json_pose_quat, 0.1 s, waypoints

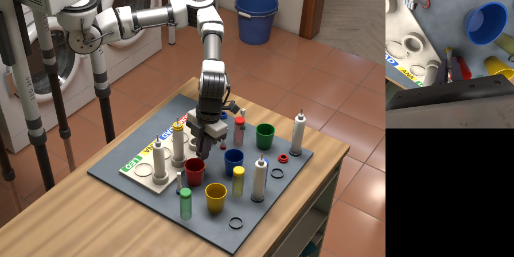R 705 -38 77, -3 -15 -99, 99 -17 0, 10. Base. Camera 1347 -955 1151, -45 61 -66, 81 59 -1
{"arm": {"position": [0.705, -0.038, 0.077], "rotation": [0.047, 0.763, 0.642, -0.060], "gripper": 0.010}, "base": [0.000, 0.000, 0.000]}

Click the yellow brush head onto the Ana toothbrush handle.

{"arm": {"position": [0.705, -0.038, 0.137], "rotation": [0.047, 0.766, 0.638, -0.060], "gripper": 0.000}, "base": [0.001, 0.000, 0.000]}
